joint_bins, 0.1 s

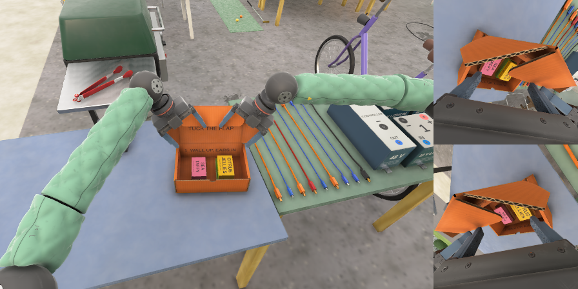R joints 96 54 -91 114 -86 61 -68, 765 -155 179, 26 44 -86, -72 -50 -48, 100. L joints 87 26 -78 82 113 -86 46, 844 -24 178, -26 -44 -86, -11 -87 48, 100. Torso joints 533. Base. Camera 351 241 759, 53 -41 -75, -57 -82 5

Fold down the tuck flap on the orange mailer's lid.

127 131 131 132 126 122 118 233 125 129 133 128 133 127 117 231 128 128 128 128
